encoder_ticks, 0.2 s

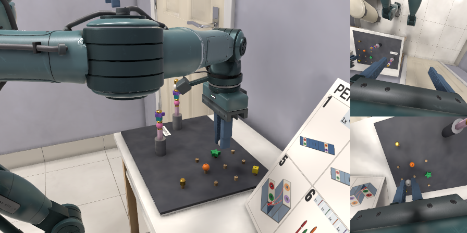R joints 92 34 -101 79 -87 81 -138, 542 -196 862, 0 -1 -100, -4 100 -1, 15. L joints 134 40 -103 104 -54 98 -118, 384 161 1130, 0 0 -100, 0 100 0, 110. Torso joints 339. Base. Camera 261 -740 1210, 28 86 -43, 95 -32 -3
3091,2438,901,2949,1057,2969,478,15,3574,2506,875,3228,1433,3165,708,110,339,0,0,2048

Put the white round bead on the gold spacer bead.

3123,2428,914,3021,1072,3000,557,11,3573,2507,874,3231,1431,3162,709,110,341,0,0,2048
